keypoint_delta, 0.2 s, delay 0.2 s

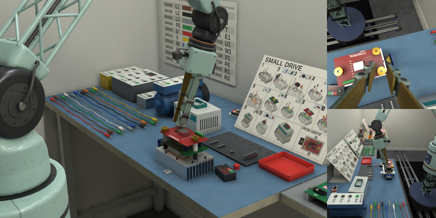R 41 587 1532, -28 96 -5, -20 0 98, 32. Base. Camera 734, -1 34 94, 100 3 0

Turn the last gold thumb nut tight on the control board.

R466498494566511513566511513 B500500500
